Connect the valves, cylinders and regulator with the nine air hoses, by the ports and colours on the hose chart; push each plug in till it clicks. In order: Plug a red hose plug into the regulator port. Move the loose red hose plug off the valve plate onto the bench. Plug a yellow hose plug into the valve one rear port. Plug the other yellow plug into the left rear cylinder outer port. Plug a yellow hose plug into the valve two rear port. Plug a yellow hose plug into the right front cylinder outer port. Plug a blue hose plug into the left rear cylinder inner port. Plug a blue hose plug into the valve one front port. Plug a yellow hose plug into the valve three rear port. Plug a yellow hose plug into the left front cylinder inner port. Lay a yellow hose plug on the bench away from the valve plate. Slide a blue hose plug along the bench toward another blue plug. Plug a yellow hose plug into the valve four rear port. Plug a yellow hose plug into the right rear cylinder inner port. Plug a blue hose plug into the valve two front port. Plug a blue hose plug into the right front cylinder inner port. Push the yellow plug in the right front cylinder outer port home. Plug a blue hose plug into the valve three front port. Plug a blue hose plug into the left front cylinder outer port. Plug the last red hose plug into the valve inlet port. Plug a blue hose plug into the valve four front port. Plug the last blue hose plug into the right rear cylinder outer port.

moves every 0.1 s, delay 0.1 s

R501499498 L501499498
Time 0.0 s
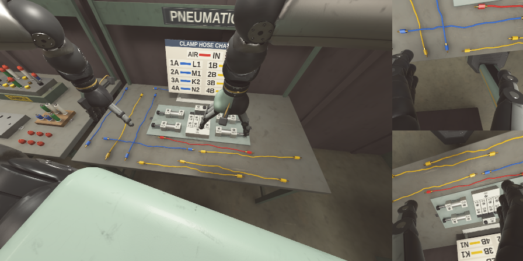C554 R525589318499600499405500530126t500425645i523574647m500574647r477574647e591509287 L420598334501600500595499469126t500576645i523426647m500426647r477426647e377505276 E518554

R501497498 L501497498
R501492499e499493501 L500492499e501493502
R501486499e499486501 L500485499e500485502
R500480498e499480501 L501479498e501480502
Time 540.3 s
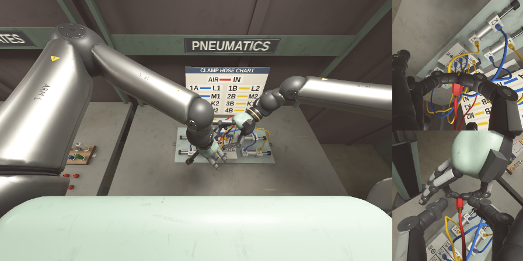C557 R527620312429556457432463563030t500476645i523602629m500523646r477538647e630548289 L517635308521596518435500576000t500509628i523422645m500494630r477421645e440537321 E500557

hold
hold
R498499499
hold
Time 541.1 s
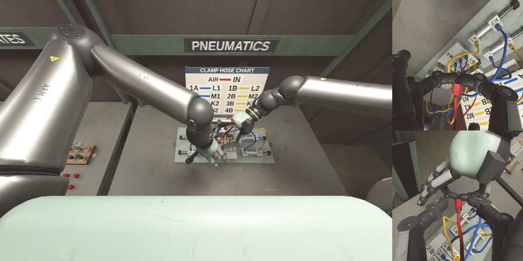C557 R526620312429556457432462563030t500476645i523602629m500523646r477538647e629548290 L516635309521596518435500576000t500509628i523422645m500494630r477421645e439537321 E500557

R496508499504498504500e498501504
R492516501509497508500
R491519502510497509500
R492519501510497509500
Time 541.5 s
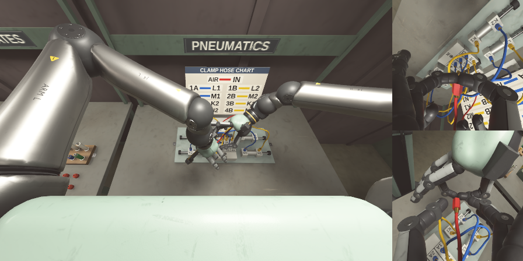C557 R524624313426554459434452558030t500476645i523602629m500523646r477538647e629549291 L516635309521596518435500576000t500509628i523422645m500494630r477421645e439537321 E500557

R492519501511497509500
R492518501510497509500
R494511500506498506500
hold
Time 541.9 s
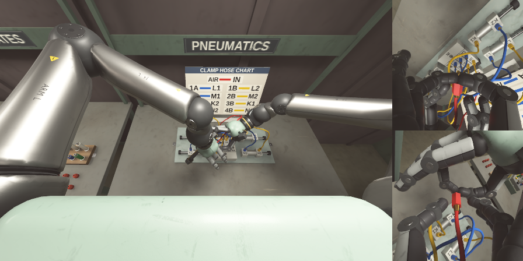C557 R521632313421549463438437547030t500476645i523602629m500523646r477538647e628555291 L516635309521596518435500576000t500509628i523422645m500494630r477421645e439537321 E500557

hold
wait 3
R500499498
hold
hold
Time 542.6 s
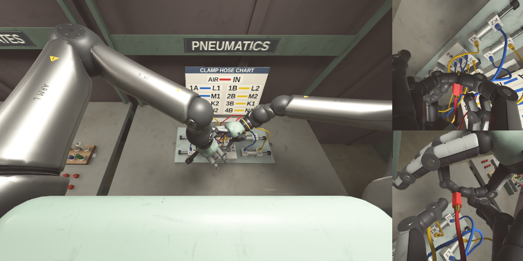C557 R521632313421549463439436546030t500476645i523602629m500523646r477538647e628556291 L516635309521596518435500576000t500509628i523422645m500494630r477421645e439537321 E500557

hold
Rt500501500r500521501
Rt500505500m500496500r500565482
Rt500508500m500493500
Rt500511500m500490500
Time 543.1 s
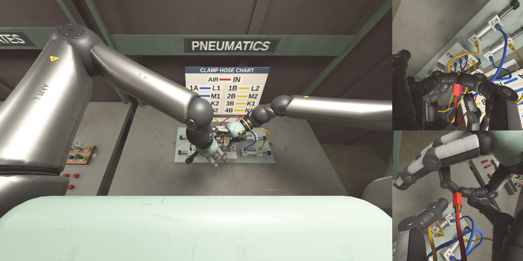C557 R521632313421549463439436546028t500477645i523602629m500523646r477563648e628556291 L516635309521596518435500576000t500509628i523422645m500494630r477421645e439537321 E500557

Rt500505500m500491500r500513491
Rt500505500m500496500
Rt500501500m500499500
Rt500512495i500498501m500484493r500498502
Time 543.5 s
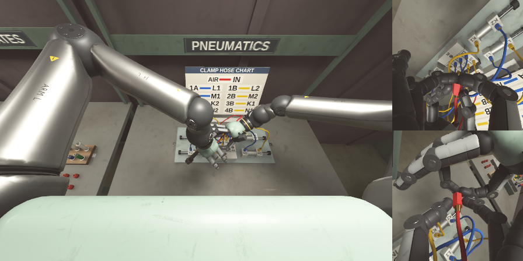C557 R521632313421549463439436546012t500484645i523602629m500514647r477603629e628556291 L516635309521596518435500576000t500509628i523422645m500494630r477421645e439537321 E500557

Rt500523488i500495504m500468481r500495504
Rt500529483i500494505m500461473r500492506
Rt500527485i500494505m500463476r500494505
Rt500527485i500494505m500462475r500494505
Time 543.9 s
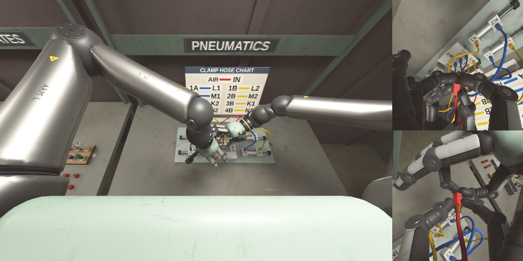C557 R521632313421549463439436546008t500487644i523597633m500512645r477597634e628556291 L516635309521596518435500576000t500509628i523422645m500494630r477421645e439537321 E500557

Ri500493505m500461474r500493505
Ri500493504
Ri500493504r500495503
Rt500527484i500493504r500494504 Lt500486490m500522483
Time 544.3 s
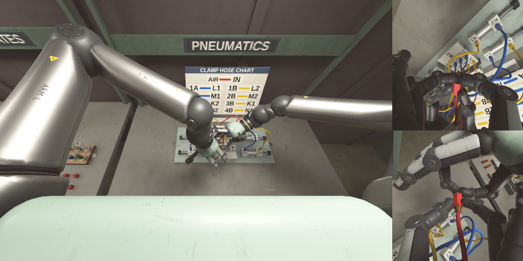C557 R521632313421549463439436546008t500487644i523589639m500512645r477589639e628556291 L516635309521596518435500576000t500509628i523422645m500494630r477421645e439537321 E500557

Ri500493504r500493504 Lt500494497m500510495
Ri500493504r500495503 Lt500501500m500501500
Lm500499500
Rt500528484i500496502m500460473r500498501
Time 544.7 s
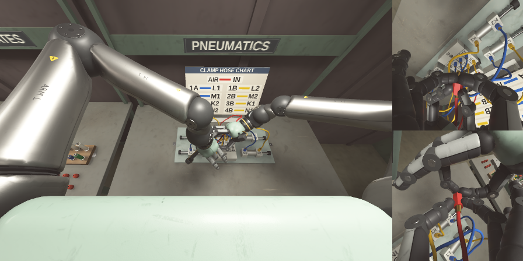C557 R521632313421549463439436546008t500487644i523581644m500512645r477583643e628556291 L516635309521596518435500576000t500510629i523422645m500494630r477421645e439537321 E500557

Lt500501499m500499499
Lt500503500m500497500
Lt500508500i500493496m500492500r500493497
Lt500509501i500486492m500491501r500487493
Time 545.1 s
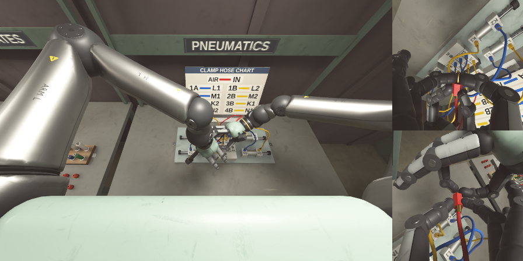C557 R521632313421549463439436546008t500487644i523578645m500512645r477582644e628556291 L516635309521596518435500576003t500512628i523422645m500491630r477421645e439537321 E500557

Lt500505501i500483490m500494501r500486492
Lt500501500i500487491r500487491
Lt500499500i500489492r500488491
Li500492493r500491493
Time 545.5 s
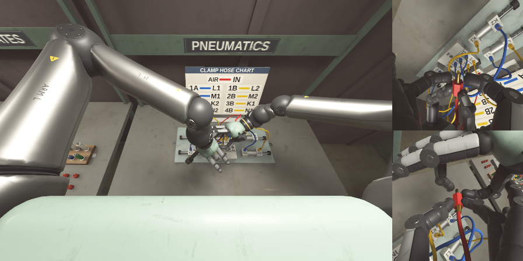C557 R521632313421549463439436546008t500487644i523578645m500512645r477582644e628556291 L516635309521596518435500576016t500518629i523405635m500484631r477405635e439537321 E500557

Li500494495
L498499498r500497498
L493499494
R500499499 L485499490i500499499e491496499
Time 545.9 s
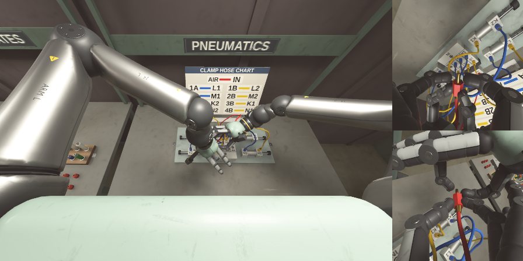C557 R521632313421549463439436546008t500487644i523578645m500512645r477582644e628556291 L516635308521596518435500576015t500517629i523398630m500484631r477397629e439537321 E500557

R503497500501500499500 L476498489500501501500
R507494501503500499500 L468496491r500499499
R515494498511497498500 L458496493499502502500
R522496494519494497500 L451495495498503503500
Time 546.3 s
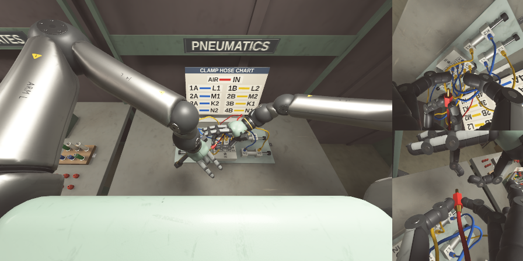C557 R524631314421551465438434543008t500487644i523578645m500512645r477582644e629555290 L504634304520596517436500577015t500517629i523398629m500484631r477399630e432535320 E500557

R528498489524492495500 L448494495498503504500
R530500487526491494500 L448495495498502504500e447492482
R522500490519493495500 L463497496498502502500
R512501494510496496500 L480499498499501501500
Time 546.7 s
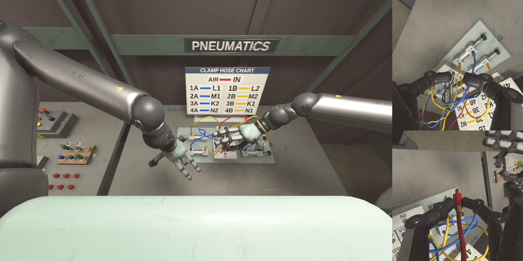C557 R537631310429566477430429511007t500487644i523578645m500512645r477582644e637549279 L483632303517598514439499579015t500517629i523398629m500484631r477399630e411533314 E500557

R506501498506497497500 L488501499
R505501499505497498500 L490501500499500501500
R505501498505497498500 L489501499499501501500
R505501497505497498500 L488501498500501501500
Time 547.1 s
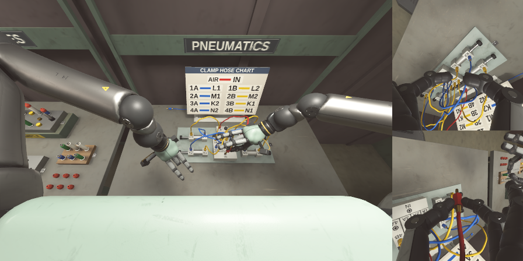C557 R540632310432571480428431501007t500487644i523578645m500512645r477582644e639548275 L478633303516598513440500580015t500517629i523398629m500484631r477399630e403533310 E500557

R505500496505498498500 L489500497
R505500496505498498500e502496496 L492500496500501501500e487520497
R505500497505498498500 L495501496499502500500e482552495
R505502498506497498500 L489502499499501501500e476571489
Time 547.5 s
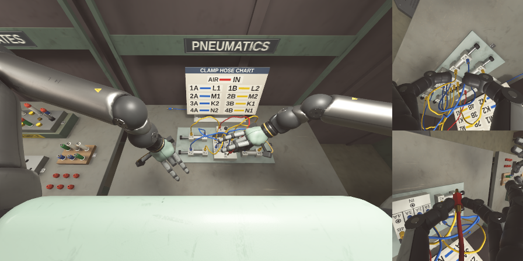C557 R543633309435574483426433493007t500487644i523578645m500512645r477582644e640547273 L474633302515598512442499581015t500517629i523398629m500484631r477399630e398536309 E500557

R508510500513493495500 L470508502499500502500e468554475
R512520502520488491500 L455514499499501503500e456531462
R512526502523485488500i500499500m500459472r500499500 L449516495499503503500e454518454
R511529504524484487500 L449517493499503503500e459504453
